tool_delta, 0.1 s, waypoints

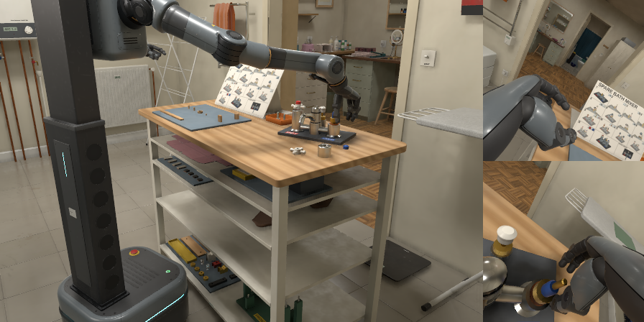R 374 353 1454, -1 100 -2, 84 2 54, 49, tips 15 14 123, 27 79 124, 6 80 125, -13 40 66. L -419 180 2138, 82 38 -42, -46 0 -89, 19, tips 17 -22 124, 26 -71 125, 6 -44 75, -13 -40 67. Base. Camera 1288, 0 34 94, 100 1 0

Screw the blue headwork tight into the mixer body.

R522492499500500503501t502500500i500500500m500499500r500500500 L500503498500501499501t500501500i500499500m500500499r500500500 B500500499
